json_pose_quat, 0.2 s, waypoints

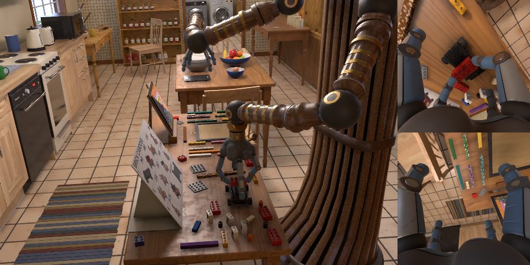R 259 -852 1074, 0 0 -100, 98 18 0, 195, tips 0 -110 179, 109 0 179, 0 109 179, -109 0 179. L 513 63 838, -1 1 -100, -93 38 1, 57, tips 0 39 177, 116 0 177, 0 -38 177, -116 0 177. Base. Camera 1150 1199 1598, -36 -85 -39, -91 41 -4
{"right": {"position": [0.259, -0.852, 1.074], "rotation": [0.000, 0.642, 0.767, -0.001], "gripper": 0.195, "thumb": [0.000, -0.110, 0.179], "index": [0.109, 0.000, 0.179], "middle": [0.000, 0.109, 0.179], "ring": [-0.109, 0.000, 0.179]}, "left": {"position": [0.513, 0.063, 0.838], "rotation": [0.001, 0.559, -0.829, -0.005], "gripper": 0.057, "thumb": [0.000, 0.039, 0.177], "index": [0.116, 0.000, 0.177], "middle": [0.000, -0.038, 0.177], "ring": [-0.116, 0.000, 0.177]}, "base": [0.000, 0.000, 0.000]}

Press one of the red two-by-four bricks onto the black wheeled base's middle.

{"left": {"position": [0.514, 0.066, 0.828], "rotation": [-0.003, 0.559, -0.829, -0.006], "gripper": 0.042, "thumb": [0.000, 0.019, 0.168], "index": [0.115, 0.000, 0.177], "middle": [0.000, -0.008, 0.163]}}
